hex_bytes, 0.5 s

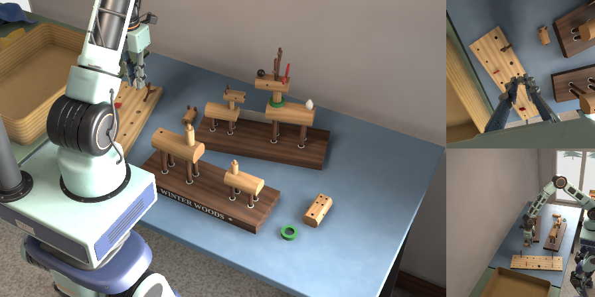R -271 1036 1414, 0 100 1, 87 1 -50, 19. Base. Camera 1208, -1 68 73, 100 2 0

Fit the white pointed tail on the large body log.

4B2C3D69C7FF7F4801FFF800800800
